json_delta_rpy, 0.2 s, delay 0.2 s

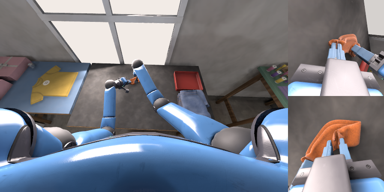R 646 27 38, 29 -7 -95, -8 -100 5, 22. L 606 131 24, 60 -44 -66, 29 -65 70, 4. Base. Head 0 62. Camera 95 0 722, 47 0 -88, 0 -100 0

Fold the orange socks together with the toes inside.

{"right": {"position": {"x": 0.4, "y": 6.7, "z": 1.0}, "rotation": {"roll": 4.4, "pitch": -0.3, "yaw": -0.1}, "grip": 0.26}, "left": {"grip": 0.00}}
